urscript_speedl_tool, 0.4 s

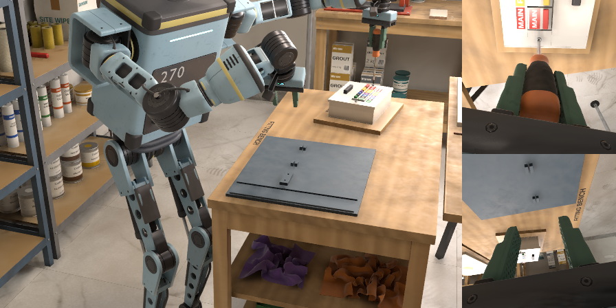R 142 576 1557, 14 83 54, -97 0 25, 44. L 518 586 2162, 1 100 0, -76 1 65, 29. Base. Camera 1678, 0 43 90, 100 1 0

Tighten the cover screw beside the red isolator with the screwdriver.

speedl(in_tool([0.000, 0.000, 0.000, 0.00, 0.00, 0.00]), a=5) # right
rq_move(153) # right
speedl(in_tool([0.001, 0.002, -0.001, 0.00, 0.00, -2.02]), a=5) # left
rq_move(255) # left
set_base([0.000, 0.000, 0.000])
